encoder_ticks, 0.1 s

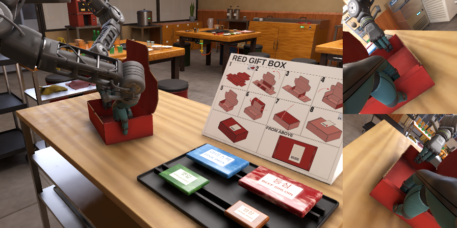R joints -37 46 6 107 81 -73 -111, 224 -359 862, 9 0 -100, -25 97 -2, 5, tips 17 38 124, 23 59 123, 6 58 123, -10 44 54. L joints 45 17 -116 108 2 -43 48, 179 -121 866, 5 -7 -100, -20 98 -8, 4, tips 16 -34 124, 22 -53 123, 7 -53 122, -11 -44 55. Torso joints 531. Base. Camera 156 -1242 1262, 23 90 -37, 97 -25 -1
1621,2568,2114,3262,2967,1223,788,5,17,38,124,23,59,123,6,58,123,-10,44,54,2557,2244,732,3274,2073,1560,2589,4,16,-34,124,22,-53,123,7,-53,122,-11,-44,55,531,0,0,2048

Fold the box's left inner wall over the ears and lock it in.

1630,2564,2102,3245,2968,1221,789,0,17,57,117,22,56,123,6,57,122,-10,43,56,2582,2195,713,3233,2169,1522,2579,0,19,-68,108,21,-43,119,5,-45,118,-10,-43,56,530,0,0,2048
